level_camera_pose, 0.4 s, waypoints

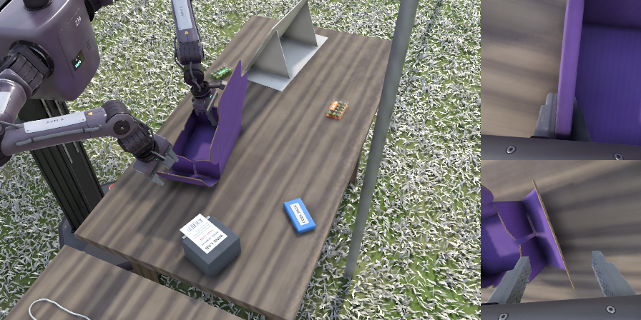R -270 1001 908, 21 93 29, -51 36 -78, 70. L -156 1134 1262, 25 97 -7, -28 0 -96, 9. Base. Camera 1156, -4 73 68, 100 6 0
R433750477521593529449536422070 L461784565525597493472500404009 B500500500

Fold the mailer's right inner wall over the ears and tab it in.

R430754467523588541476546414070 L462785565528596492473500404004
